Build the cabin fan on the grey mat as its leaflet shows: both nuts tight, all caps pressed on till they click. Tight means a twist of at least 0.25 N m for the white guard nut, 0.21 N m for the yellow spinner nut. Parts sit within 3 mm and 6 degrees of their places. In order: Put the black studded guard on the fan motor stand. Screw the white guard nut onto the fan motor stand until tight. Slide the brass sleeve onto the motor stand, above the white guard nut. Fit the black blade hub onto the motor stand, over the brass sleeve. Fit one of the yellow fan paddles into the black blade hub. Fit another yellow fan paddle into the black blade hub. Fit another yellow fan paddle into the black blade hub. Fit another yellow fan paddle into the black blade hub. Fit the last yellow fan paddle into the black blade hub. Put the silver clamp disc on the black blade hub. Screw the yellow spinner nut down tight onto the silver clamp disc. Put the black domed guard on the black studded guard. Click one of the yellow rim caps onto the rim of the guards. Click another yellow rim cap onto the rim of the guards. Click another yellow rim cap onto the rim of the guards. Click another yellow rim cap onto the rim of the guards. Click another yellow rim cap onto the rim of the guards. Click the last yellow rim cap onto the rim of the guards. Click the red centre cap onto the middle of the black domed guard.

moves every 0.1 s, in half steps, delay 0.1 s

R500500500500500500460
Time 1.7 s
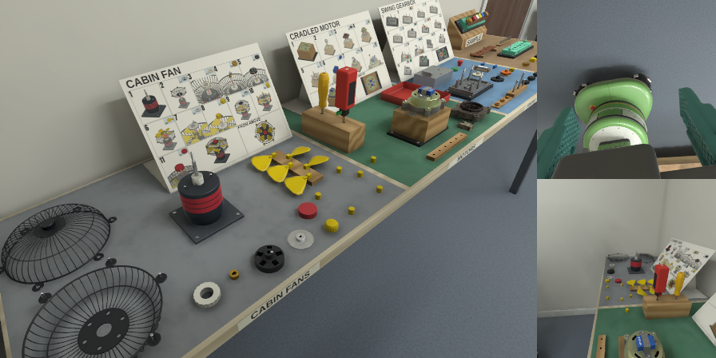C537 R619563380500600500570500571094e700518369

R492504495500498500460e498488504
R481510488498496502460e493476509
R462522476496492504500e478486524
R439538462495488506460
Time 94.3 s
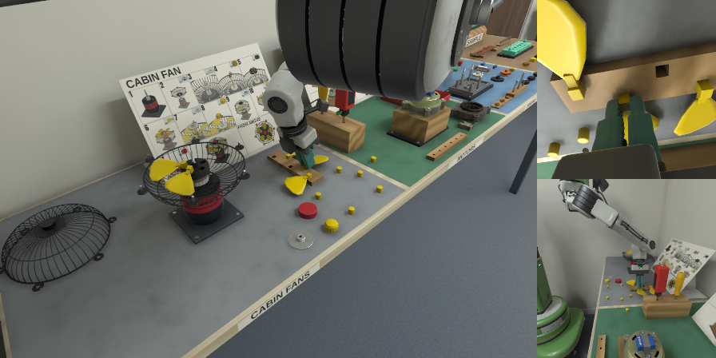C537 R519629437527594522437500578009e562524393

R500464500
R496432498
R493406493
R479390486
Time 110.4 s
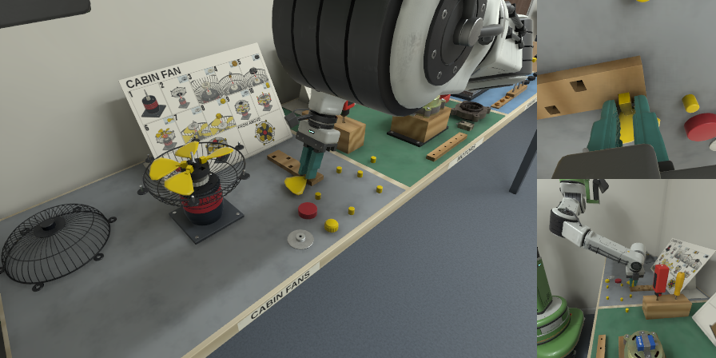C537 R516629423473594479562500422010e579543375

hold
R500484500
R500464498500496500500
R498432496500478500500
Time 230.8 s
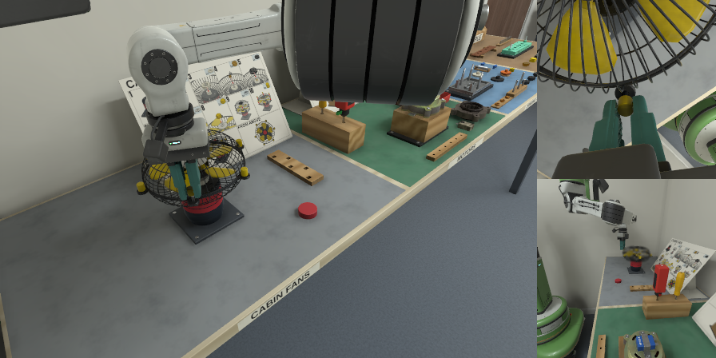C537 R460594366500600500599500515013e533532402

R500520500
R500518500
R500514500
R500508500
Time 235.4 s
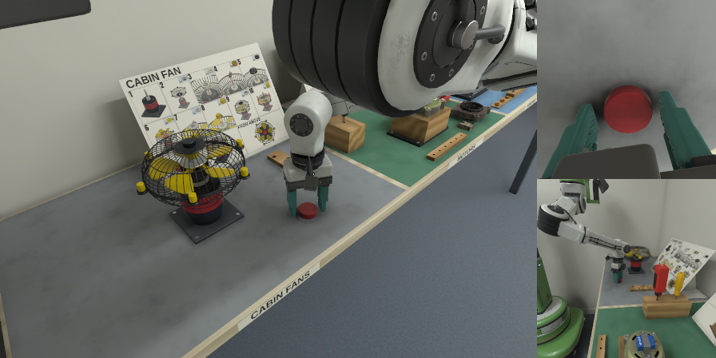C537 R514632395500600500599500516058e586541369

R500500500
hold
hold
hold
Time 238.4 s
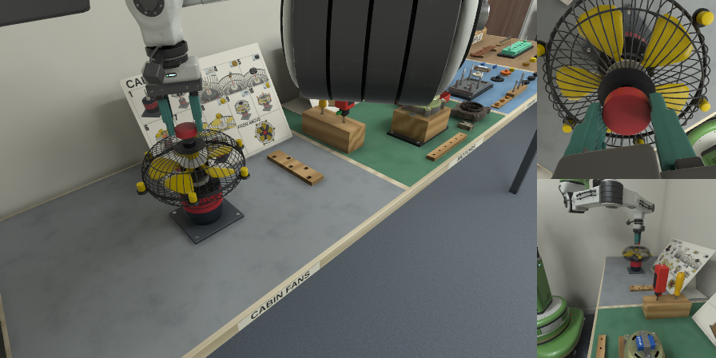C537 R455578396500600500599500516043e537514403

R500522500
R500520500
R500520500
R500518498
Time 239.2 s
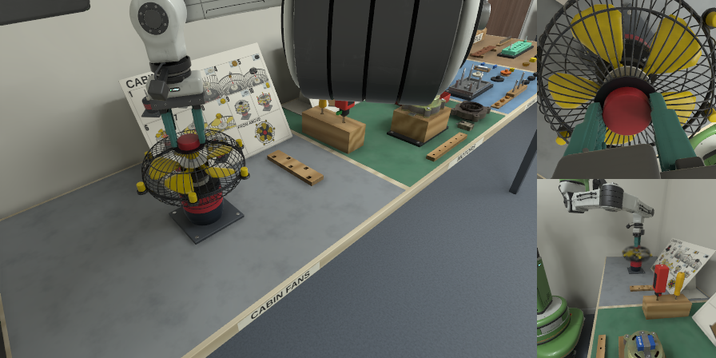C537 R455584396500600500599500516044e537517403

R500512500
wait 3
R500502500
R500496500
R500494500
R500492500
Re498502500
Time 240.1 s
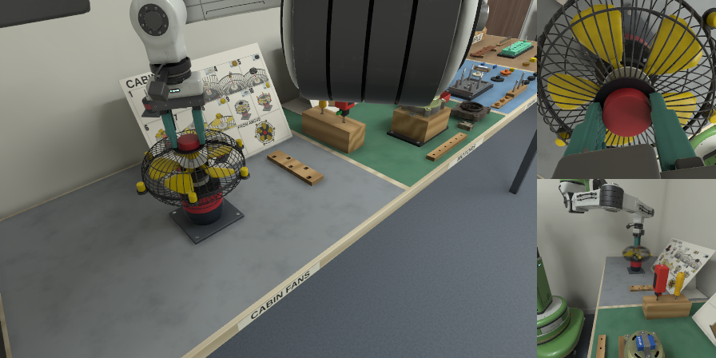C537 R455584396500600500599500516043e537517403

hold
hold
hold
R500492500500500500513
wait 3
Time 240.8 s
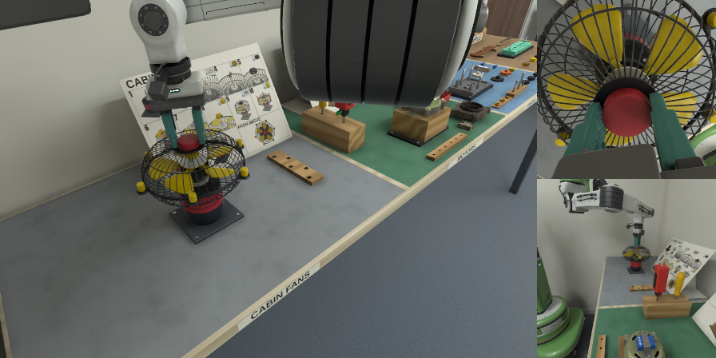C537 R455584396500600500599500516043e537518403

hold
hold
hold
hold
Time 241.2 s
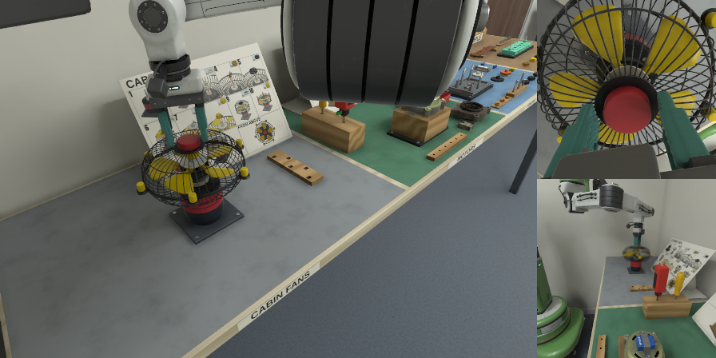C537 R455583396500600500599500516056e537517403

R500492500
R500476500
R507454493
R518438478
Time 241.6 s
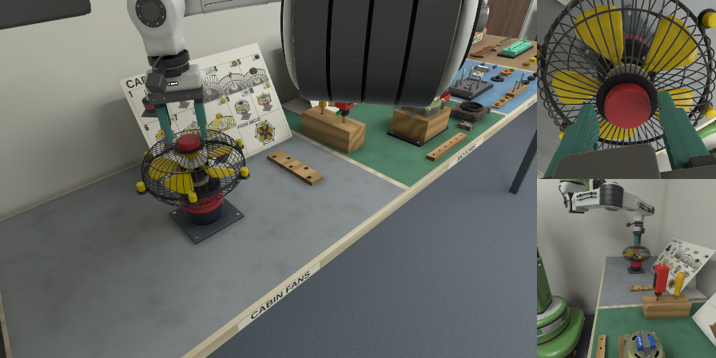C537 R455579396500600500599500516056e537514403

R534434459
R548442440
R550458438
R539472451
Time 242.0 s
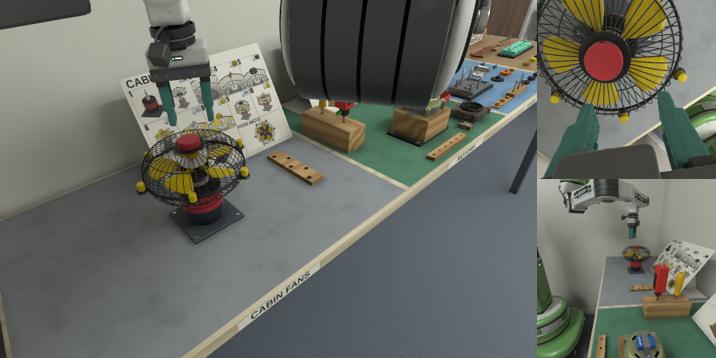C537 R464567385500600500599500516056e545507401

R523484472
R509494487
hold
hold
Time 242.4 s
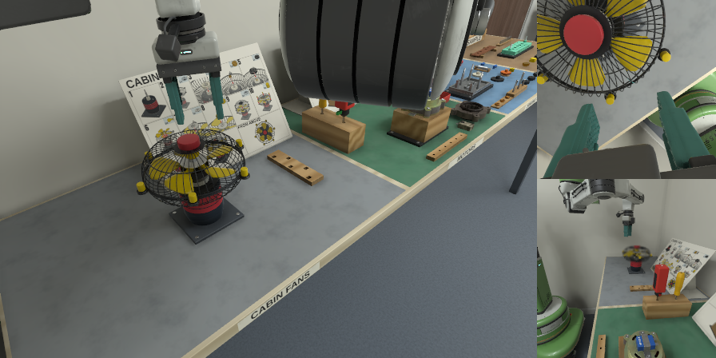C537 R467565382500600500599500516056e547506400

hold
hold
hold
hold
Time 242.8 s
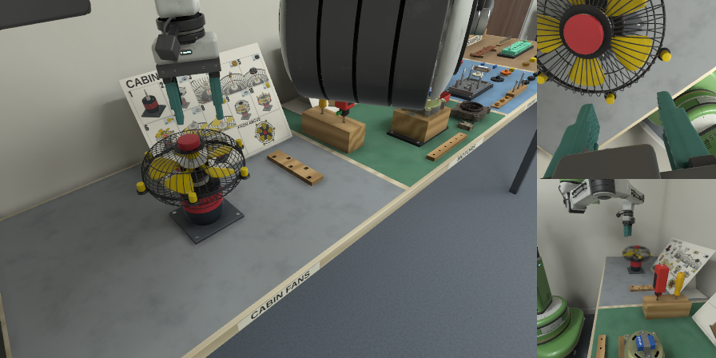C537 R466565382500600500599500516056e547506400

hold
hold
hold
hold
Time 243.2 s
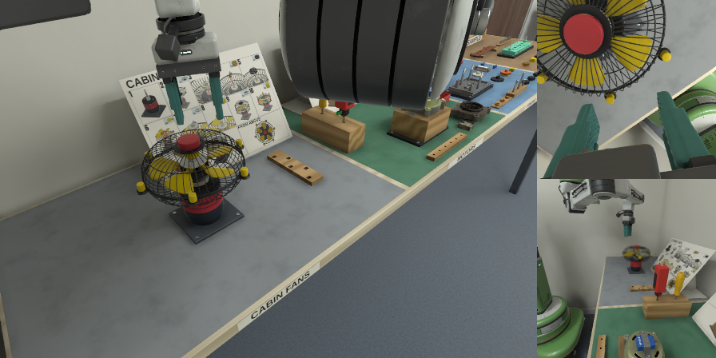C537 R466565382500600500599500516056e547506400

done
